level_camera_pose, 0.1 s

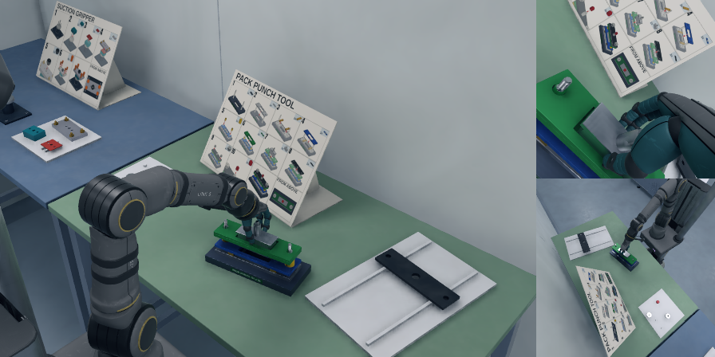R -33 916 1118, 5 100 -4, 52 1 85, 30, tips 12 17 104, 20 59 105, 6 59 105. Base. Camera 1013, 0 56 83, 100 1 0
R492729529505600496552501585030t500500500i500500500m500500500 B500500500

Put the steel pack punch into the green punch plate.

R492729529505600496552501585029t500499500i501501500
